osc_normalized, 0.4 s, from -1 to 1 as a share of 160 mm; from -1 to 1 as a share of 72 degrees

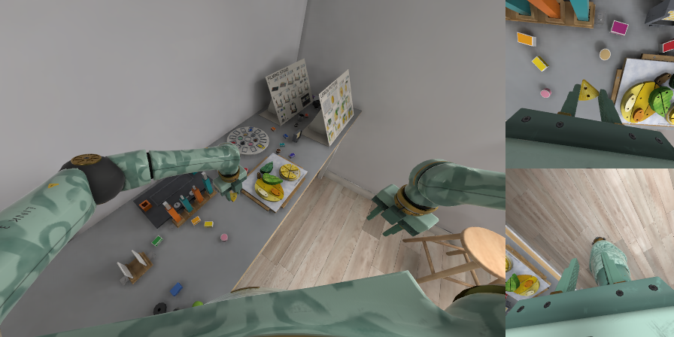R 247 -396 194, 0 -1 -100, -94 -34 1, 42. L 462 19 101, 0 0 -100, 56 -83 0, 34. Base. Head -8 50. Camera 111 -8 666, 64 -9 -77, -14 -99 0

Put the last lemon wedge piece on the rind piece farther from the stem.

[0.000, 0.000, 0.000, 0.000, 0.000, 0.000, 0.24, 0.000, 0.000, 0.000, 0.000, 0.000, 0.000, 0.62, 0.222, -0.514, -0.008, 0.000, 0.000]
